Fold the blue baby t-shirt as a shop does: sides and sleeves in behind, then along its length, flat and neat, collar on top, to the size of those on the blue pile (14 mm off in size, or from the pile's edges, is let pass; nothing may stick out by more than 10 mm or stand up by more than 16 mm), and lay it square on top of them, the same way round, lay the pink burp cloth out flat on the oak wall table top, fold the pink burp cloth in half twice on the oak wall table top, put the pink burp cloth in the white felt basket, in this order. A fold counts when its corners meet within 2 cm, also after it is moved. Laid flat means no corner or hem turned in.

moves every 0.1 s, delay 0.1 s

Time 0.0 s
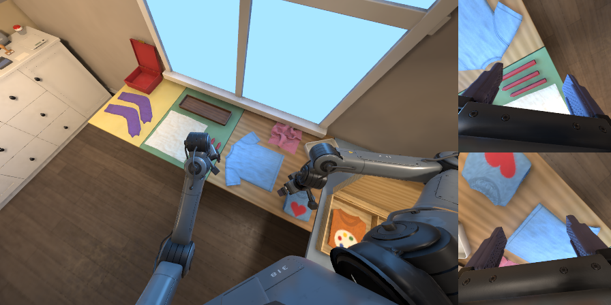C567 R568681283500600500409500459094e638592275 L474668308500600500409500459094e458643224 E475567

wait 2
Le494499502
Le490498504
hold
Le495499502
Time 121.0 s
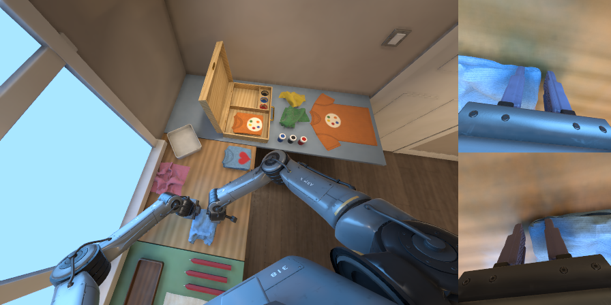C567 R483736255492600501484500401032e543626289 L455736258508600498516500599032e405624216 E475567

R500501499 L500501499
R500501498500500500491 L500501498500500500491
R500501498 L500501498
R500501499500500500495 L500501499500500500495
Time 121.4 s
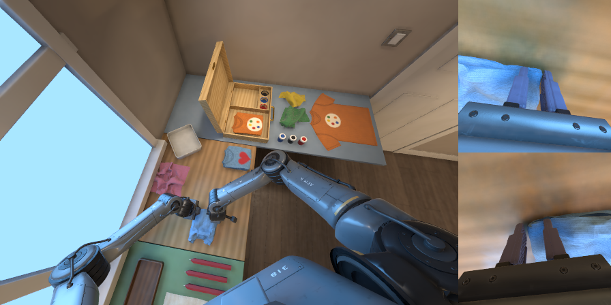C567 R483737254491600501484500401023e543626288 L454736258508600499516500599023e404624215 E475567

R500501498 L500501498
R500501498500500500495 L500501498500500500495
R500501497 L500501498
R500501497500500500493 L500501498500500500493
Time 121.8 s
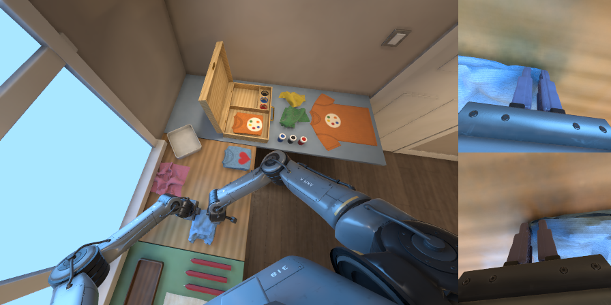C567 R482736254491600501484500401014e543626288 L454736257508600498516500599014e404624215 E475567

R500502496500500500493 L500501496500500500493
R500502496 L499502496
R499501495 L499502495
hold
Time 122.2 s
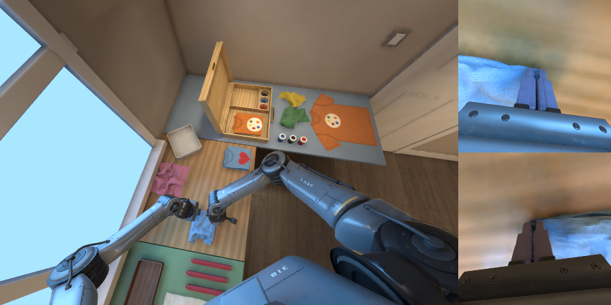C567 R482737253491600502484500401007e542627288 L454736257509600499516500599007e404624214 E475567

R500502496
hold
hold
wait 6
R500497496 L499497496
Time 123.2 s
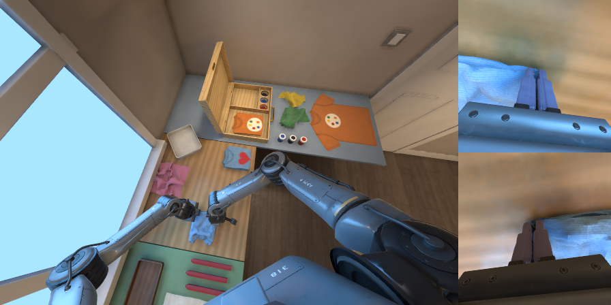C567 R482737253491600502484500401007e542627287 L454736256509600499516500599007e403624214 E475567

R500492495 L499492495
R499489495 L499489495
R499486497 L499486497
R500484497 L499484497
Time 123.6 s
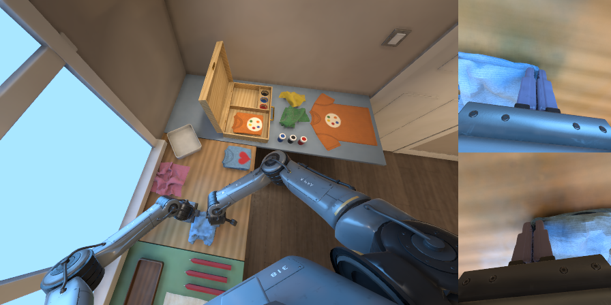C567 R482733251491600501484500401006e543626289 L454733254508600498516500599006e401622212 E475567

R500482495 L499482496
R499480494 L499481495
R499479495e496494504 L499479495
R499479495e495493505 L499478496
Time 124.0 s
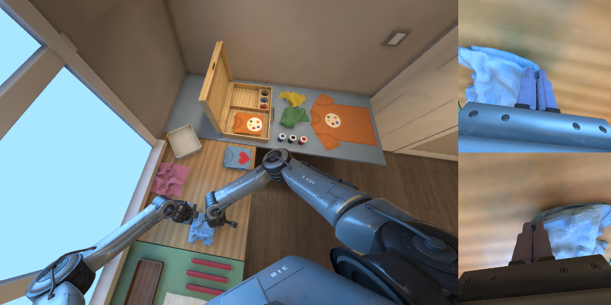C567 R482725249491600501484500401006e543625290 L454725253508600499516500599006e398620211 E475567

R499478495 L499477496
R499477494 L499477494
R499476494 L499476494
R499476493 L498476494
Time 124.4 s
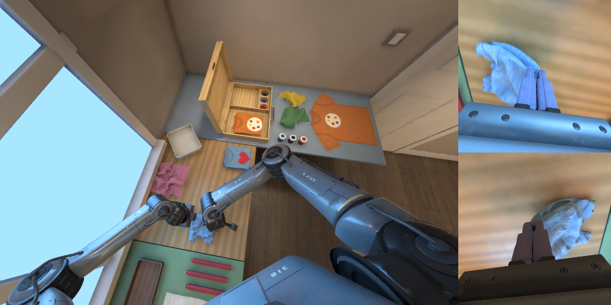C567 R482714246491600501484500401006e542621293 L453714250508600499516500599006e393615209 E475567

R499476494 L499477495
R499476496e487486505 L500477496
R499477498e483478509 L500477498
R499478500e484476509 L499478500e494488504
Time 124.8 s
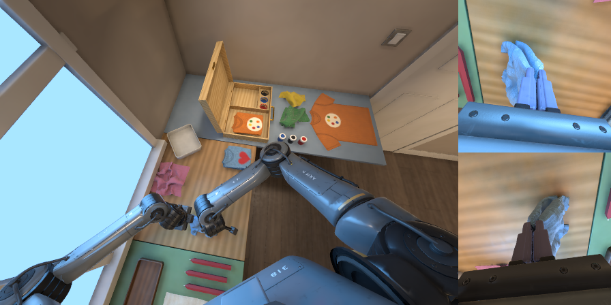C567 R481704244491600501484500401006e539618294 L453704248508600499516500599006e390612208 E475567

R500479501e486476509 L500479501e494484509
R501480502e488475509 L501480503e495482512
R501481503e489474509 L501481504e496481513
R500483504e489474508 L501483504e497480514
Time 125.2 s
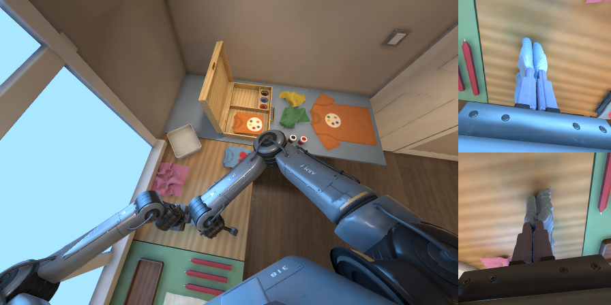C567 R481695245491600501484500401006e533607298 L453695249508600499516500599006e388606211 E475567

R501486504e490475507 L501485504e497481513
R501487504e493479506 L501487504e498484510
R501489503e496484504 L501490504e499488508
L501495502e500493505
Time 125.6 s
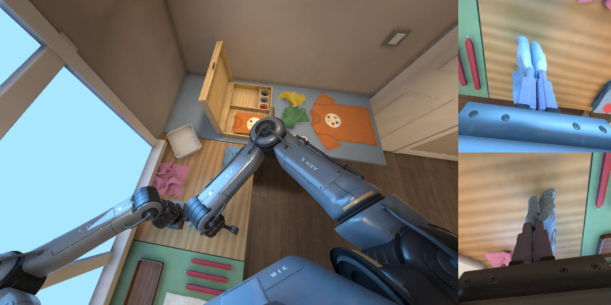C567 R482688246491600501484500401006e529596302 L453688251508600499516500599006e387598217 E475567

R500499500
R500500500 L500500500
hold
hold
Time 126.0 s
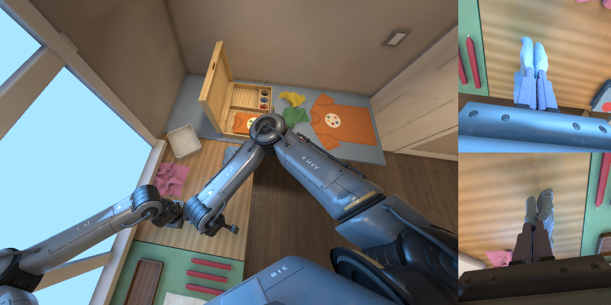C567 R482687247491600501484500401006e529595302 L453687251508600498516500599006e387596218 E475567

hold
hold
hold
hold
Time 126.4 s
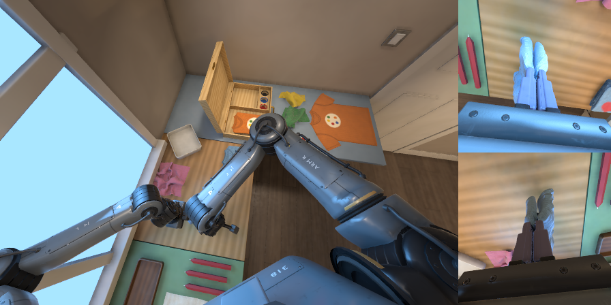C567 R482687247491600501484500401006e529595302 L453687251508600498516500599006e387596218 E475567

hold
hold
hold
B501495503
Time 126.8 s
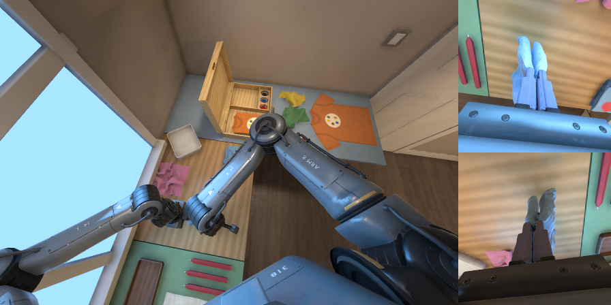C567 R482687247491600501484500401006e529595302 L453687251508600498516500599006e387596218 E475567

B502487507
B502477513
B503467518
B505458522
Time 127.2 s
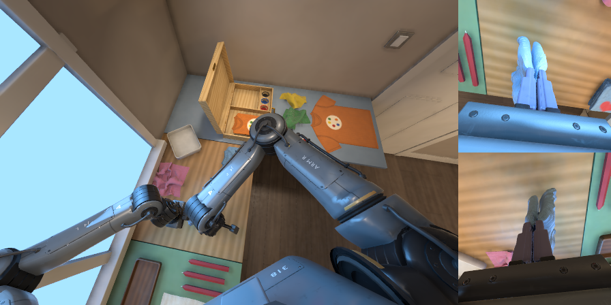C567 R482685248491600501485500401006e529593305 L453685252508600499515500599006e389594218 E475567

B507451526
B508445530
B508440533
B509436535
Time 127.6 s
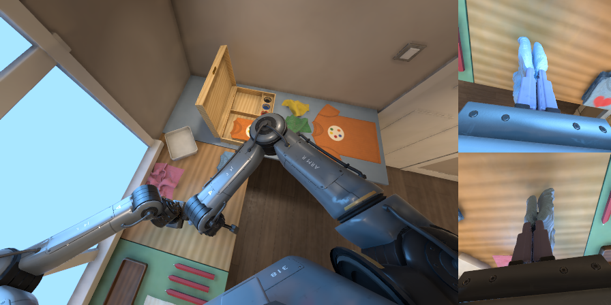C566 R484684252491600501488500401006e531592311 L455684256508600499513500599006e393593220 E475567

B509434536
B509434536
B509436535
B509438534
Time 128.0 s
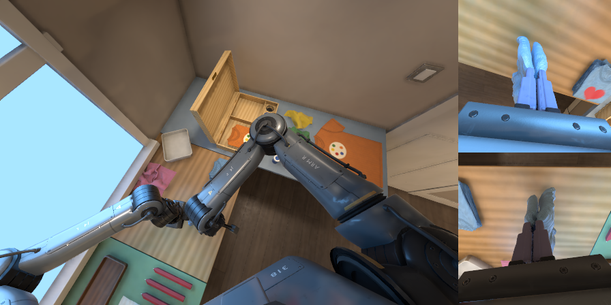C566 R490681256491600501487500401006e537589315 L462681260509600499514500599006e398590225 E475567

B508442531
B507448528
B506455525
B505463521
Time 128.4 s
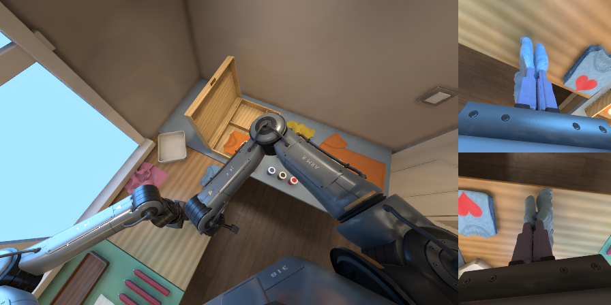C566 R485686252491600501486500401006e532594309 L456686256509600499515500599006e392595222 E475567

B504472515
B502482510
B501491505
hold
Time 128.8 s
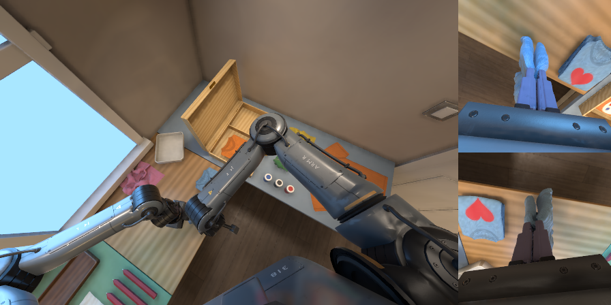C566 R484683251491600501485500401006e531591306 L456683255508600499516500599006e389592222 E475567

hold
hold
hold
hold
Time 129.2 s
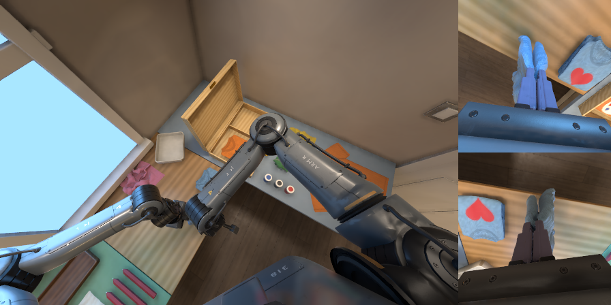C566 R483683250491600501484500401006e530591306 L455683255508600498517500599006e388592222 E475567

hold
hold
hold
hold
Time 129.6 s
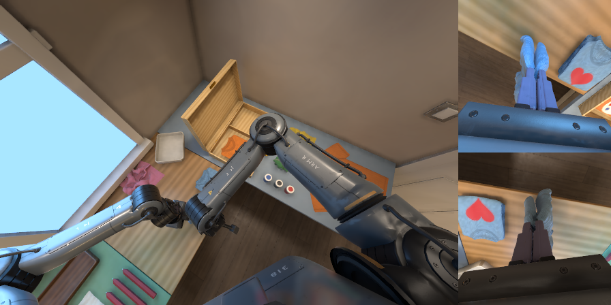C566 R483683251491600501484500401006e530591306 L455683255508600498517500599006e388592222 E475567

hold
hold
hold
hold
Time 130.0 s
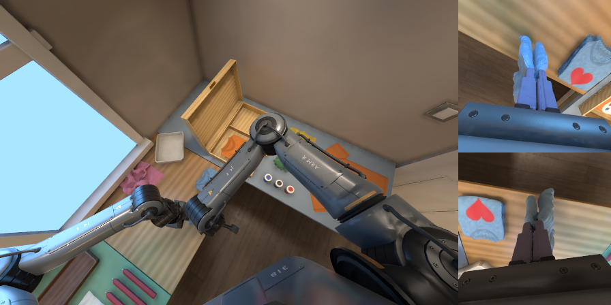C566 R483683250491600501484500401006e530591306 L455683255508600498517500599006e388592222 E475567

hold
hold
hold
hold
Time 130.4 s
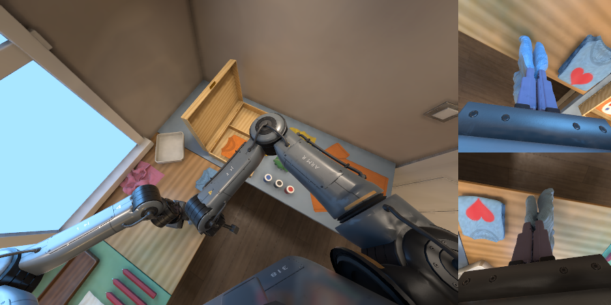C566 R483683250491600501484500401006e530591306 L455683255508600498517500599006e388592222 E475567

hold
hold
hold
R497500505500498500500 L497500503500498500500
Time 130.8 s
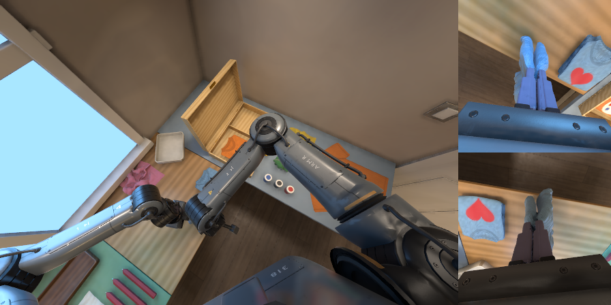C566 R483683250491600501484500401006e530591306 L455683255508600498517500599006e388592222 E475567

R494499511500496500500 L494499507500496500500
R492499515500494500500 L491499509500494500500
R492499517500493500500 L491499510500493500500
R491499518500493500500 L490499511500493500500
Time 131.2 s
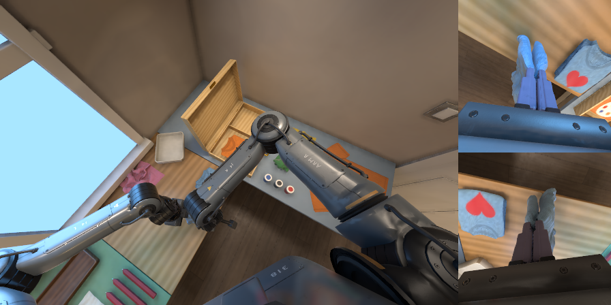C566 R481683254491600501490500401006e532590307 L453683257508600499511500599006e388592221 E475567

R490499521500492500500 L490499513500492500500
R489499523500491500500 L489500514500491500500
R489499524500491500500 L489499514500490500500
R489500525500490500500e502489504 L489499515500490500500
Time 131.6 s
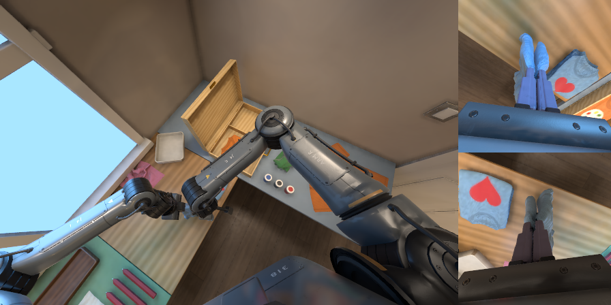C566 R476683265491600499504500400006e534586309 L447683264509600500497500600006e387591221 E475567

R489500526500489501500 L490499515500489500500
R489499527500489501500 L491500516501489500500
R490499527500489500500 L492500516501489500500
R490500527500488500500 L493499516500488500500
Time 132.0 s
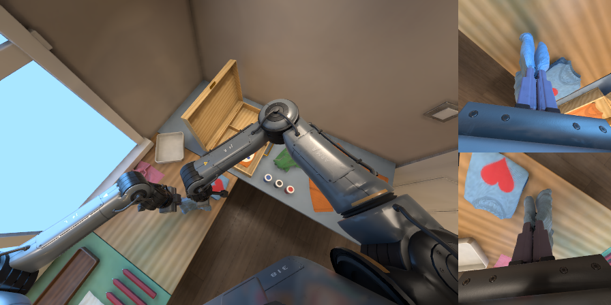C566 R472683275491600498518500402006e535583311 L444683270509600501483500598005e387590221 E475567

R491500528500488500500 L494499516500488500500
R492499528501488500500 L496500516500488500500
R493500527501488500500 L497500515500487500500
R493500527500487500495e496491500 L499500515500487500500
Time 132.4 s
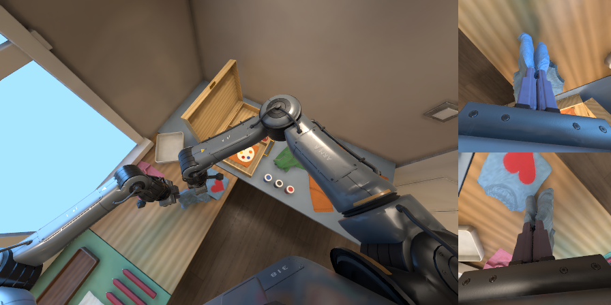C566 R467682289492600497538500408006e535579311 L441682278508600503463500593005e389591224 E475567

R494499527500487500500e496490500 L500500515500487500500
R495500527500488500500e496493499 L501500516500488500500
R495500526500488500500 L501500516500488501500
R495500525500488500500 L502500515500488501500
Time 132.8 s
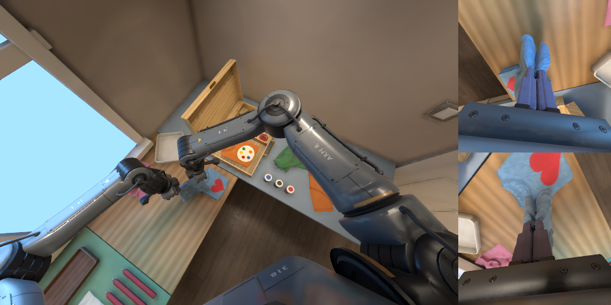C566 R465682301493600495555499417005e533575311 L441682284507600504445500584005e392592228 E475567

R495501524500488500500 L503501515500488500500
R496501523500488500500 L504501515500488500500
R497500522501489501500 L505500514501489500500
R498500521501489500500 L506500514501490500500
